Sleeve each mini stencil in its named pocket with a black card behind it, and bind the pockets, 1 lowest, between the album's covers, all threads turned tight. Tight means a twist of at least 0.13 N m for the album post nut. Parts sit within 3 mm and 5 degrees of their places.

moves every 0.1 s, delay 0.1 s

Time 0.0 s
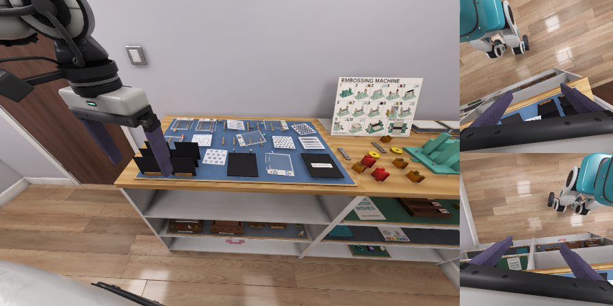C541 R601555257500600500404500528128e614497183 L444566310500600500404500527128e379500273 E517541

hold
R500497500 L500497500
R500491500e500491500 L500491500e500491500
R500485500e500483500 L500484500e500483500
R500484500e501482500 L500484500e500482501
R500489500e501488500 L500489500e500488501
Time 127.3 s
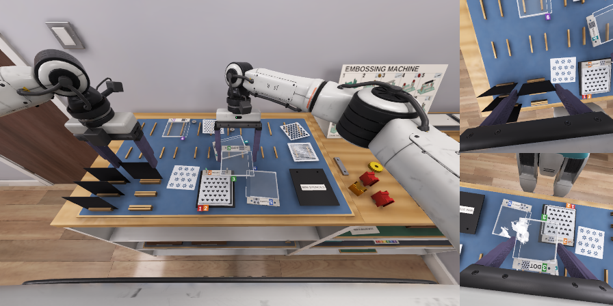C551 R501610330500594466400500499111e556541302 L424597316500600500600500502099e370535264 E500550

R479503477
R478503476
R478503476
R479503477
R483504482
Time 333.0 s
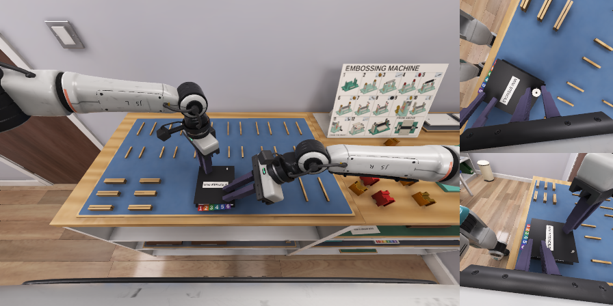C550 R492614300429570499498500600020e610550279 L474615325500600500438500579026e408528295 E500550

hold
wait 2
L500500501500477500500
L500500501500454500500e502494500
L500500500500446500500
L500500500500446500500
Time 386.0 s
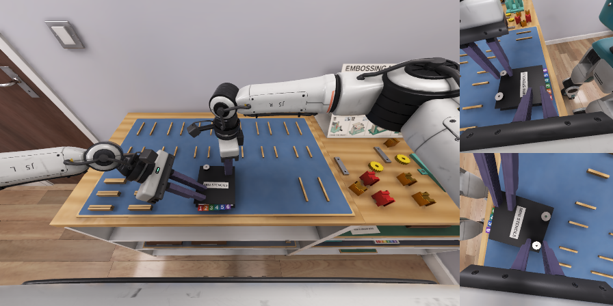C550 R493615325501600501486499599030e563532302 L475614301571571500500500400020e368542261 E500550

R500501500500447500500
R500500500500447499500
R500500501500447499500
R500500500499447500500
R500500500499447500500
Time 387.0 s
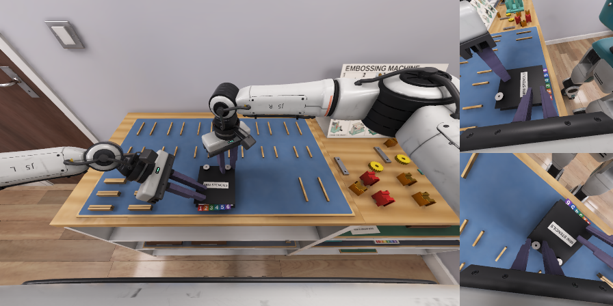C550 R493615325501600500413501450030e563535302 L475614301571571501501500400020e368542261 E500550

R500500500500542500500e498494500
R500500500500552501500
R500500500500553501500
R500500500500553500500
R499500500500553500500
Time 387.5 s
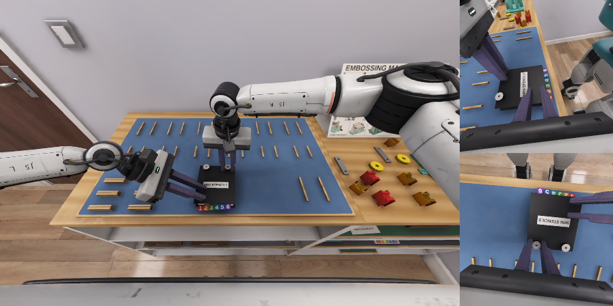C550 R493615325500600500401500516021e563533302 L475614301571571500500500400020e368542261 E500550

R499500500500553500500
R499500500501553500500
R499500500501553501500
R499500500500553501500
R499500500500553501500
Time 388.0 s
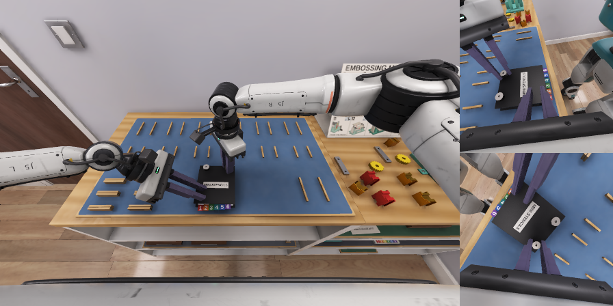C550 R493615325501600501461500592021e563532302 L475614301571571500501500400020e368542261 E500550

R499500500501553500500
R499500500501553500500
R499500500501553501500e499495500
R499500500501553501500
R499500500500553501500
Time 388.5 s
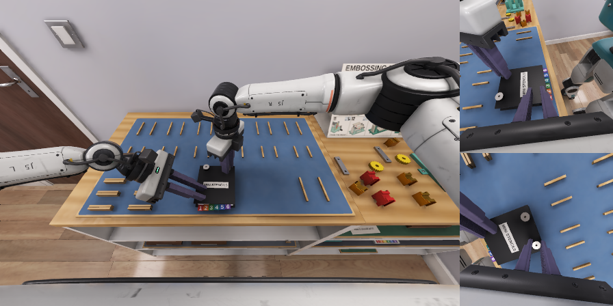C550 R493615325501600501557499582021e562531302 L475614301571571500501500400020e368542261 E500550

R500500500500553501500
R500500500500553501500
R500500500500553500500
R500500500500553500500e497495500
R500500500500553500500
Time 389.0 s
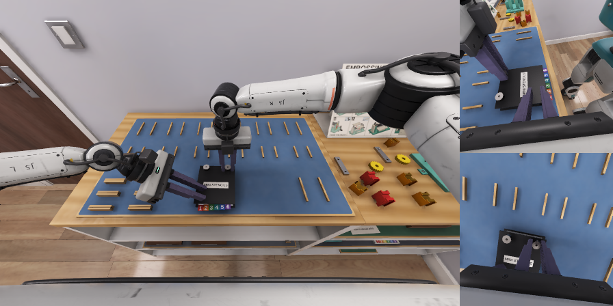C550 R493615325500600500600500495021e562530302 L475614301571571500501500400020e368542261 E500550

R500500500500553500500
R500500500501553500500
R500500500501553500500
R500500500500553501500
R500500500500550501510e499492499
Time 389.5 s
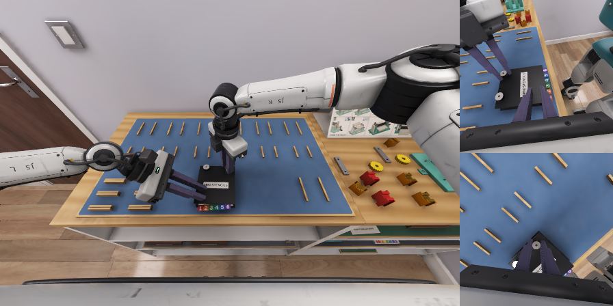C550 R493615325501600501557500418021e561527302 L475614301571571500501500400020e368542261 E500550

R500500500500532500509
R500500500500512500500
R500499500500503500500
hold
hold
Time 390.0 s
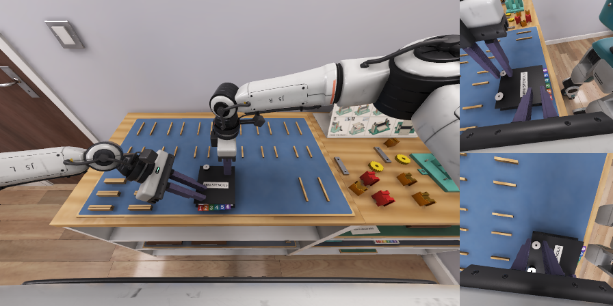C550 R493615325500600500501500400030e561525302 L475614301571571500501500400020e368542261 E500550

hold
hold
R500501500
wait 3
R500500500500477500500
R500500500500455500500
R500500500500448500500
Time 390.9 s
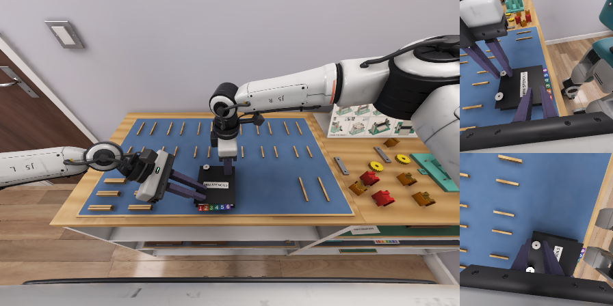C550 R493615325500600501515501401030e561526302 L475614301571571501501500400020e368542261 E500550

R500500501500447499500
R500500501500447499500
R500500500500447500500
R500500500500447500500
R500500501500447500500
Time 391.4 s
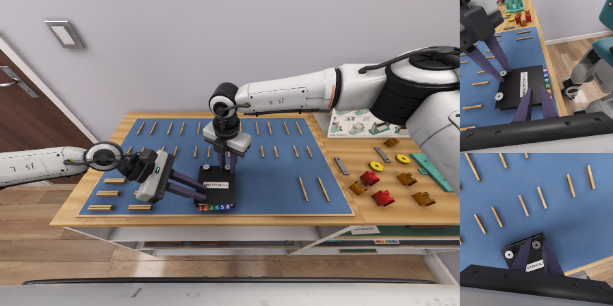C550 R493615325501600501587500451030e562528302 L475614301571571500501500400020e368542261 E500550

R500500501499447499500
R500500500499447499500
R499501500500447500500
R500501500500447500500
R501500500500447500500
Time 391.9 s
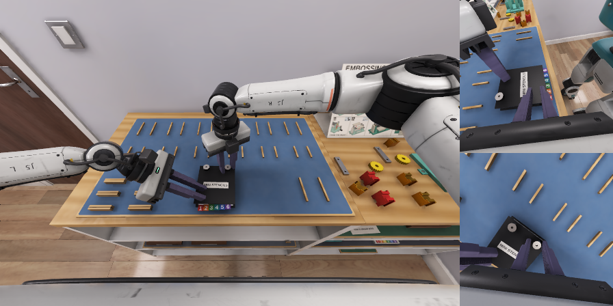C550 R493615325501600501583499556030e562531302 L475614301571571500501500400020e368542261 E500550

R500500500500447500500
R500500500499447500500
R500500500499447499500e498498500
R500500501500447500500
R499500500500447500500
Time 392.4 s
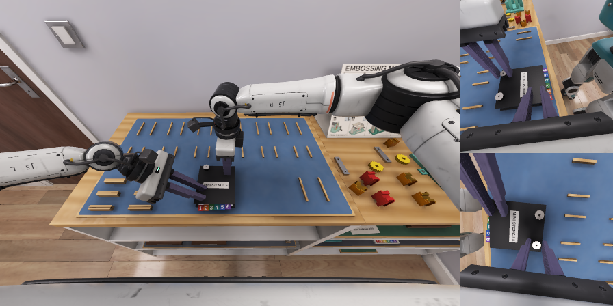C550 R494615325501600500496500600030e563532302 L475614301571571500500500400020e368542261 E500550

R500500500500447500500
R500501500500447500500
R500501500500447499500
R500500500500447499500
R500500501499447499500
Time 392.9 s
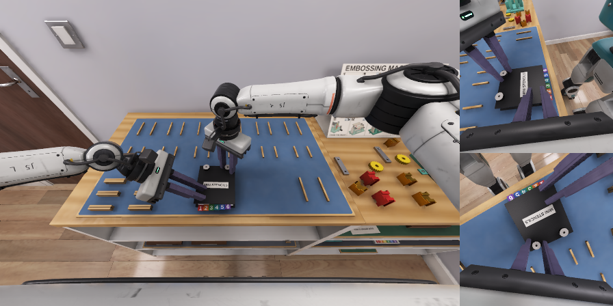C550 R493615325500600501419500558030e563533302 L475614301571571501501500400020e368542261 E500550

R500500501499447499500
R500500500500447500500
R500500500500451500481
R500500500500469500500
R500500500500491500500
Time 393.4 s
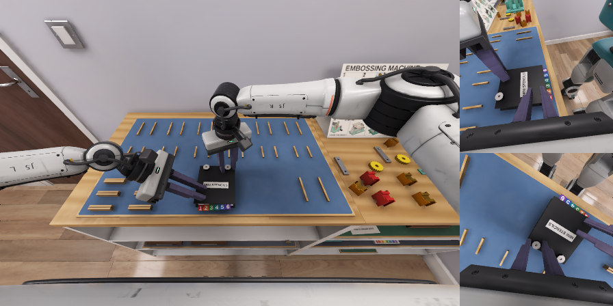C550 R493615325500600501411501455030e564534302 L475614301571571501501500400020e368542261 E500550

R500500500500519500500
R500500500500541500500e499497500
R500500500500550500500
R500500500500551500500
R500500500500551501500
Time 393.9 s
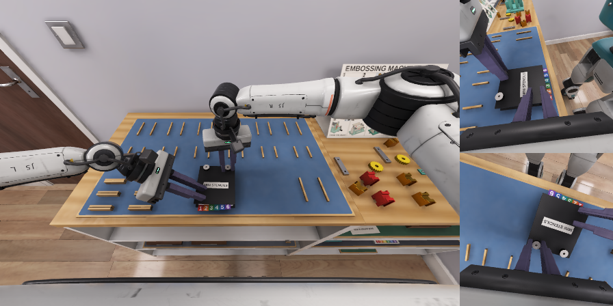C550 R493615325501600500400501494021e563534302 L475614301571571500501500400020e368542261 E500550

R500500500500551501500
R500500500500551500500e498495500
R500500500500551500500
R500500500501551500500
R500500500501551500500
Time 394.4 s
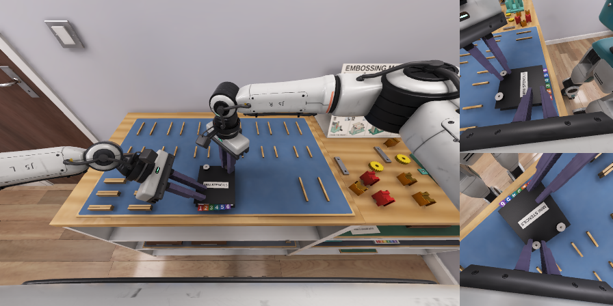C550 R493615325500600500439500579021e563532302 L475614301571571501501500400020e368542261 E500550

R500500500500551501500
R500500500500551501500
R500500500501551500500
R500500500500551500500
R500500500500551500500
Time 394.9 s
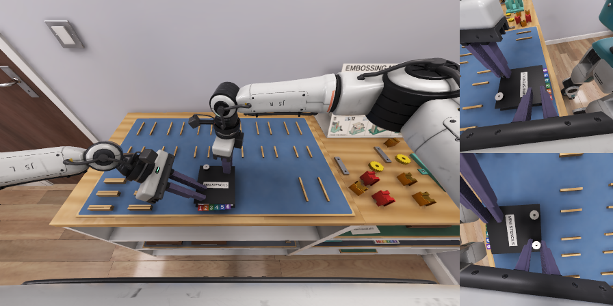C550 R493615325500600500521500598021e563531302 L475614301571571500500500400020e368542261 E500550

R500500500501551500500
R500500500501551500500e498495500
R500500500500551500500
R500500500500552500500
R499500500500552500500
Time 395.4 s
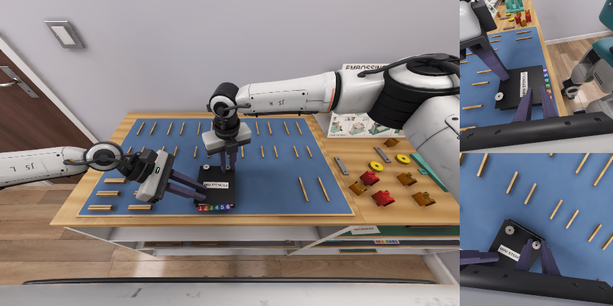C550 R494615325501600500596499529021e562530302 L475614301571571500500500400020e368542261 E500550

R499500500501552500500
R500500500501552501500e498493500
R500500500500551501500
R500500501500551500500
R500500501500551500500
